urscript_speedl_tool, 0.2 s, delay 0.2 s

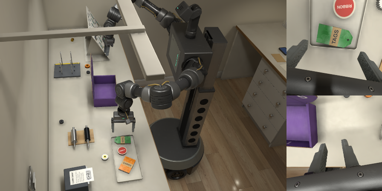R -179 1140 1619, -12 98 -13, -37 7 92, 31. L -26 1252 1021, 1 99 -14, -100 -1 -9, 104. Base. Camera 1341, 5 69 72, 100 -7 0

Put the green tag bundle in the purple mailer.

speedl(in_tool([0.000, 0.000, 0.000, 0.00, 0.00, 0.00]), a=5) # right
rq_move(184) # right
speedl(in_tool([0.026, 0.004, 0.119, 0.00, 0.00, 0.00]), a=5) # left
rq_move(14) # left
set_base([0.000, 0.000, 0.00])
